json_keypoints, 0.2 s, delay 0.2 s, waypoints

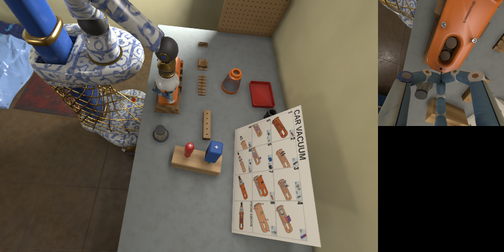R 380 -238 888, 0 -1 -100, 99 -12 0, 3, tips 0 -9 132, 8 5 132, -9 5 132. Base. Camera 433 -708 1582, 6 44 -90, 100 4 8
{"arm": {"points": [380.1, -236.9, 1008.2, 368.9, -236.8, 888.1, 391.8, -239.6, 888.2], "thumb": [0.0, -9.1, 132.0], "index": [8.4, 4.9, 132.0], "middle": [-8.5, 4.7, 132.0]}, "base": [0.0, 0.0, 0.000]}

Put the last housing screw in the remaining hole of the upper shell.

{"arm": {"points": [378.6, -235.1, 1005.7, 368.8, -235.0, 885.7, 388.6, -237.5, 885.8], "thumb": [0.0, 2.9, 122.0], "index": [-8.6, -5.1, 116.0], "middle": [8.0, -3.8, 117.6]}, "base": [0.1, 0.5, 0.000]}
